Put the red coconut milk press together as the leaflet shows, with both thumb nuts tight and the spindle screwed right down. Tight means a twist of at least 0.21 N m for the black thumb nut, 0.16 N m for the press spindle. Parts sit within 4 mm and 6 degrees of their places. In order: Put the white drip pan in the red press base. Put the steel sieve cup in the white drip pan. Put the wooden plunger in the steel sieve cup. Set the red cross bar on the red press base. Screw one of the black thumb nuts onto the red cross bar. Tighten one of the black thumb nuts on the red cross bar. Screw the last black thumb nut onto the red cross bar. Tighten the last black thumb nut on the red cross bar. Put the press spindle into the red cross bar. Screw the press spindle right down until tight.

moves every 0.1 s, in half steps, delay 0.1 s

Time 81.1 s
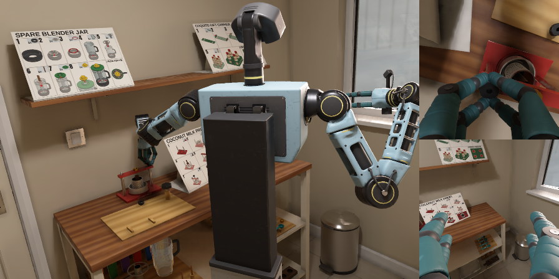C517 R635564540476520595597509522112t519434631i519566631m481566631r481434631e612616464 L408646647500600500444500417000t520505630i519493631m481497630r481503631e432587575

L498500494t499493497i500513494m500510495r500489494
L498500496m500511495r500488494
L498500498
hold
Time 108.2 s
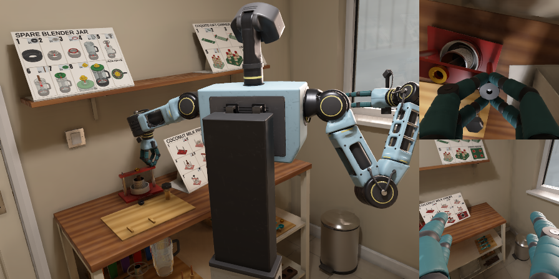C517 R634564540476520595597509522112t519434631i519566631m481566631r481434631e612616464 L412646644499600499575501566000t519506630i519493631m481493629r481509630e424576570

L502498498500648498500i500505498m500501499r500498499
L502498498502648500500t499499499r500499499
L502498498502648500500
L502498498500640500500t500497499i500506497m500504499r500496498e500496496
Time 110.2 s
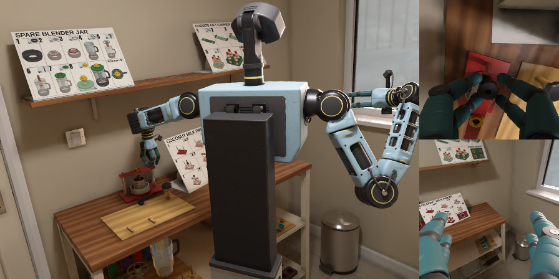C517 R634564540476520595597509522112t519434631i519566631m481566631r481434631e612616464 L412646644500600500578500437020t518519631i519482631m481482631r481517631e423574570

L500494498500374500500i500501500m500501500
L500496498500360500500e502508498
L502496498500354502500m500501500
L502498498500354502500
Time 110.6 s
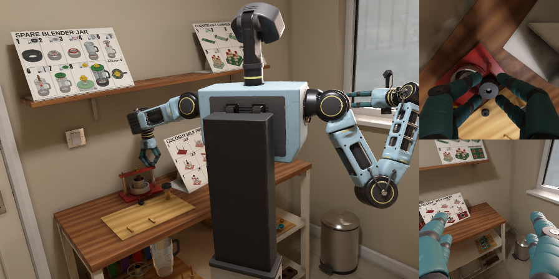C517 R634564540476520595597509522112t519434631i519566631m481566631r481434631e612616464 L412646644500600500600500498019t518518631i519483631m481482631r481517631e423574570

L502498498500352502500e504512498
L500498498500352500500
L500498496500352500500
L500498496500354500500
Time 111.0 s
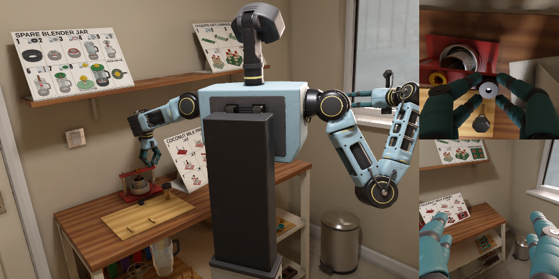C517 R634564540476520595597509522112t519434631i519566631m481566631r481434631e612616464 L412646644500600500570500572019t518518631i519483631m481482631r481517631e424576570

L502498496500354500500e504516498
L502498498500354500500
L502498498500352502500
L502500498500352502500
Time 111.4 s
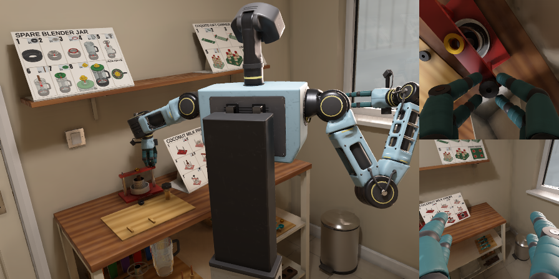C517 R634564540476520595597509522112t519434631i519566631m481566631r481434631e612616464 L412646644500600500496500600019t518518631i519483631m481482631r481517631e424578570

L502498498500352500500e508520499
L502498498500352500500
L500498496500352500500
L500498496500354500500
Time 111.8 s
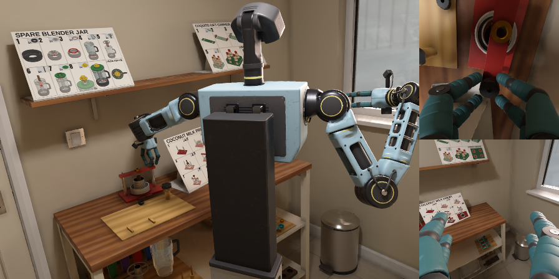C517 R634564540476520595597509522112t519434631i519566631m481566631r481434631e612616464 L412646644500600500424500565019t518518631i519483631m481482631r481517631e425581569

L500498498500354500500
L502498498500354500500
L502498498500352500500e512522501
L502498498500352500500
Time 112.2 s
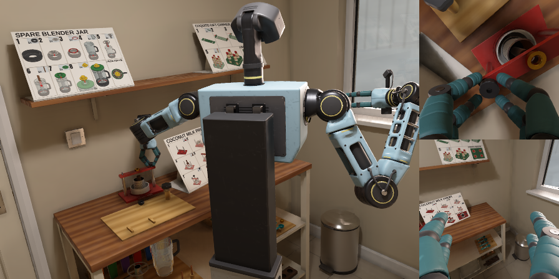C517 R634564540476520595597509522112t519434631i519566631m481566631r481434631e612616464 L412646644500600500401500489019t518518631i519483631m481482631r481517631e426583569

L500500498500352500500
L500502496500360500500
L500502498500398500500
hold
